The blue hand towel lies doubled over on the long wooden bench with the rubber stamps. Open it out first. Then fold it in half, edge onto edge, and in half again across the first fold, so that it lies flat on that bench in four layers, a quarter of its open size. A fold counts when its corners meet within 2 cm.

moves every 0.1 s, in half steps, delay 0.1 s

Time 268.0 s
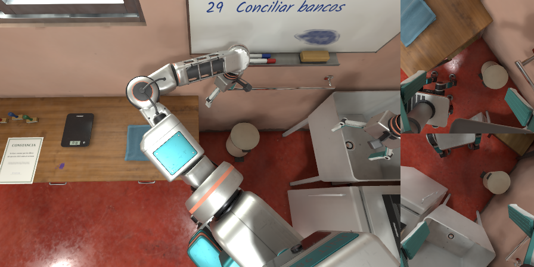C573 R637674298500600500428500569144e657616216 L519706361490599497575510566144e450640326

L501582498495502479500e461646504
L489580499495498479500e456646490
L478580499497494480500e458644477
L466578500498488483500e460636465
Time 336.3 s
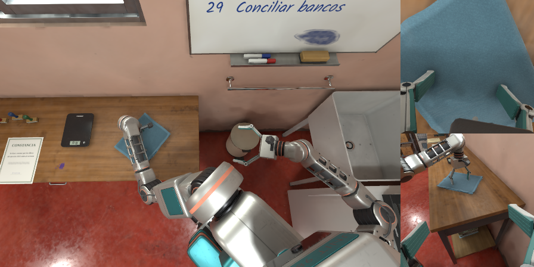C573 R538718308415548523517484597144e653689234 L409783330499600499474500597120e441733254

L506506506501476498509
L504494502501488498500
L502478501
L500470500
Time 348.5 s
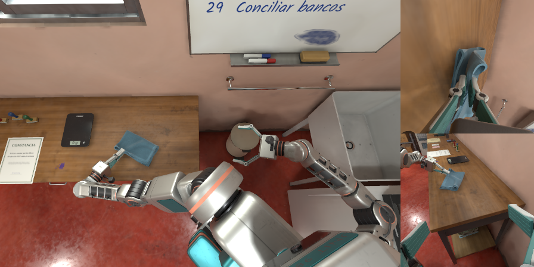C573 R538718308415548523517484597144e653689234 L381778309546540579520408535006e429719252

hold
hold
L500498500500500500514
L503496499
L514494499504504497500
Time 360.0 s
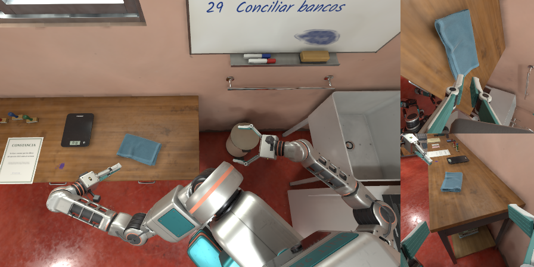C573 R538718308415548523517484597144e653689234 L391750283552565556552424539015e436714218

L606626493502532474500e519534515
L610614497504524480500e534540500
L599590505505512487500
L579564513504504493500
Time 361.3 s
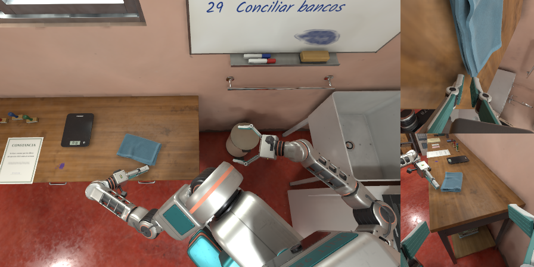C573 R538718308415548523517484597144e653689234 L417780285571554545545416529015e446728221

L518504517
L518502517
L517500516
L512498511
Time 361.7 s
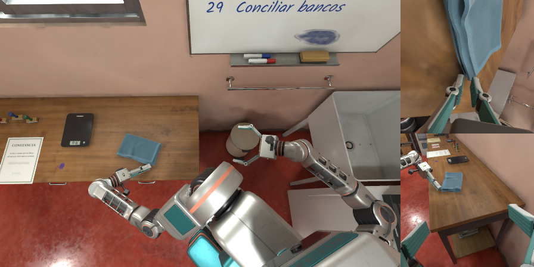C573 R538718308415548523517484597144e653689234 L420780288571554545546416529015e447730221

hold
hold
hold
hold
L500500500500500500485
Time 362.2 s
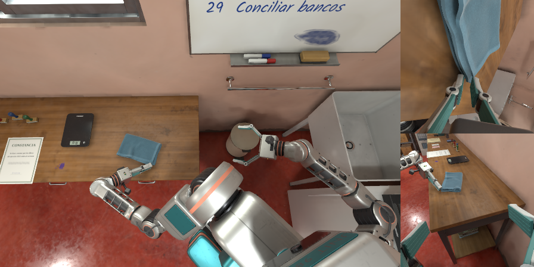C573 R538718308415548523517484597144e653689234 L421780289571554545545416530015e448730220

hold
hold
hold
hold
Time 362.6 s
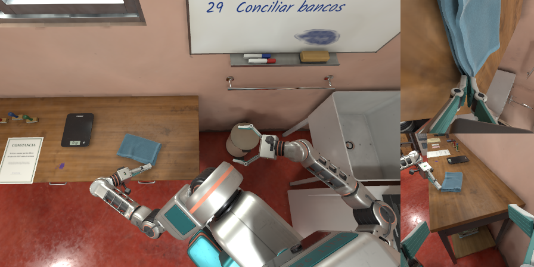C573 R538718308415548523517484597144e653689234 L421780289571554545546416530002e448730220

hold
L502494501
L505488503e504502497
L511486501
L515488501
hold
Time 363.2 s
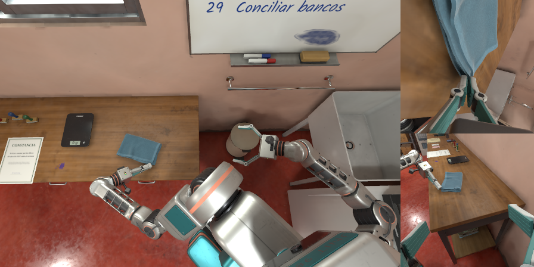C573 R538718308415548523517484597144e653689234 L422778289571555545546416530002e449730220

hold
L503500499501500498500
hold
hold
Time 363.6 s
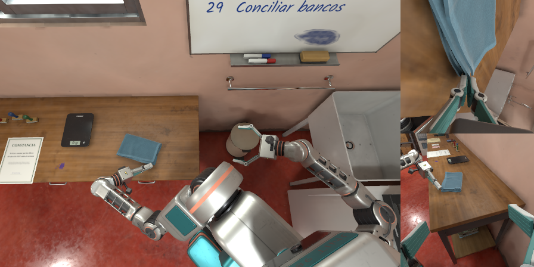C573 R538718308415548523517484597144e653689234 L423778289571554545545416530002e450730219

hold
L503502499
hold
L504502500
hold
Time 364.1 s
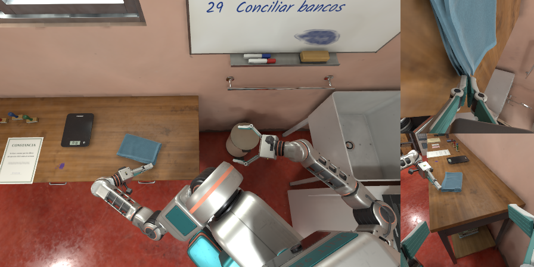C573 R538718308415548523517484597144e653689234 L423778289571554546545416529002e450731219

hold
hold
L500500500500500500512
hold
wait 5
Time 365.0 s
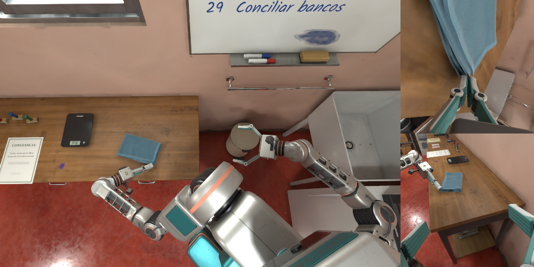C573 R538718308415548523517484597144e653689234 L424778289571554546545416530004e450731219

hold
hold
hold
L498500499
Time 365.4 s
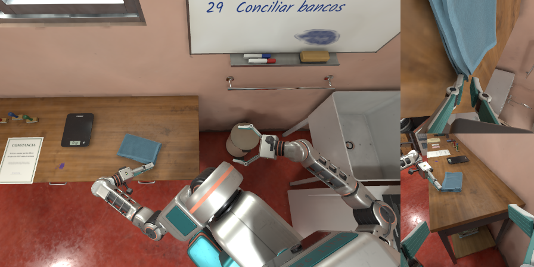C573 R538718308415548523517484597144e653689234 L424778289571554546545416529014e450731219

L489502492
L476500485
L465492477
L457480475
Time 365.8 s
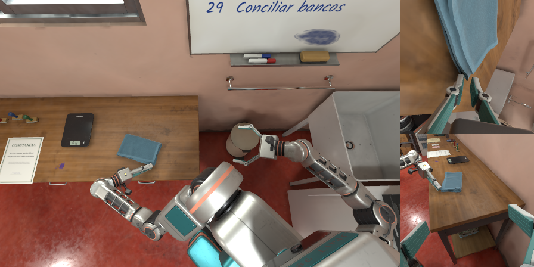C573 R538718308415548523517484597144e653689234 L421778287571554546545416529014e448729219

L446466474500498504500e466464496
L434452474500496509500e465460493
L420434476499492515500e464454490
L411418480498490517500e462446487
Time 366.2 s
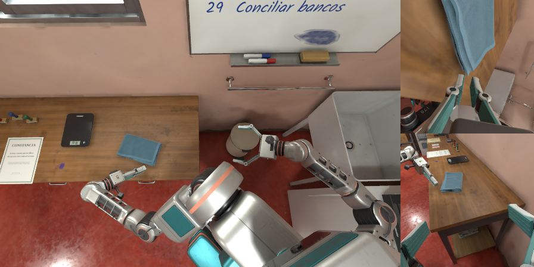C573 R538718308415548523517484597144e653689234 L411771283568556547548417530014e442723218

L407398482501488519500e460438481
L407384487504486518500e461432479
L413372490507484517500e467430478
L421370492510482515500e471434478
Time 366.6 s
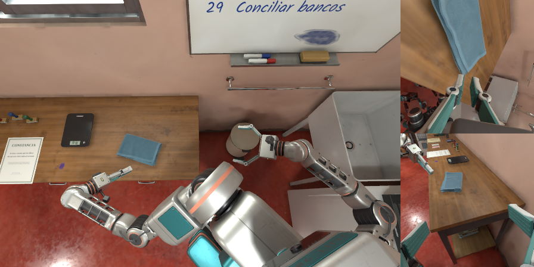C573 R538718308415548523517484597144e653689234 L398757281560562551553422533014e438715216

L437384496512484511500e478446482
L452406497511486508500e485458485
L470442500
L487470500
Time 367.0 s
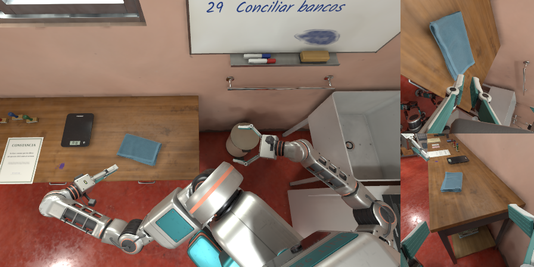C573 R538718308415548523517484597144e653689234 L388739280551562559555424533014e434706212

hold
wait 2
L500500500
L500500500500500500540
L500500500500500500540
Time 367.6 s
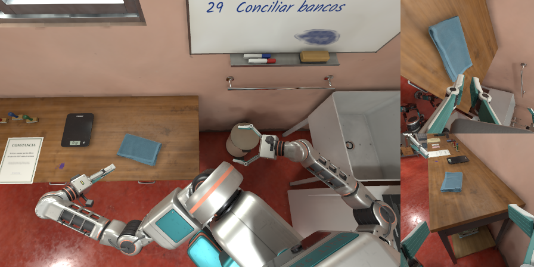C573 R538718308415548523517484597144e653689234 L387737280550562561555423533014e433704212

L500500500500500500540
L500500500500500500540
L500500500500500500540
hold
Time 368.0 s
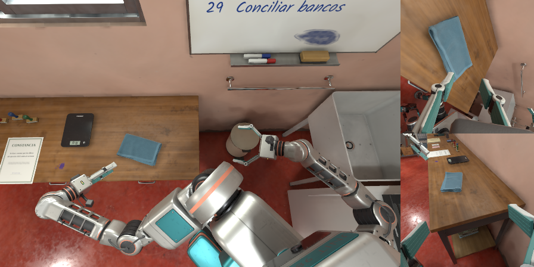C573 R538718308415548523517484597144e653689234 L387737280550562561555423533054e433704212

hold
hold
hold
hold
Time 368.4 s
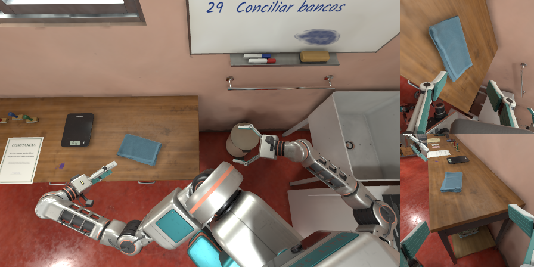C573 R538718308415548523517484597144e653689234 L387737280550562561555423533080e433704212

hold
hold
hold
hold
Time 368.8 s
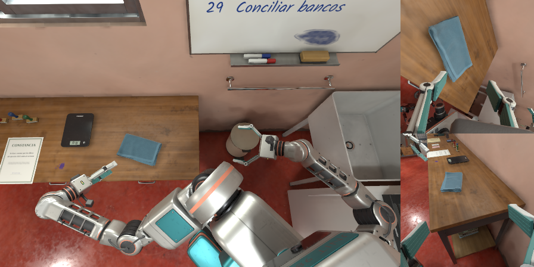C573 R538718308415548523517484597144e653689234 L387737280550562561555423533080e433704212

hold
hold
hold
hold
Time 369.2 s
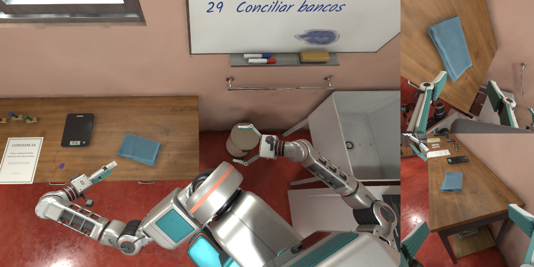C573 R538718308415548523517484597144e653689234 L387737280550562561555423533080e433704212

done
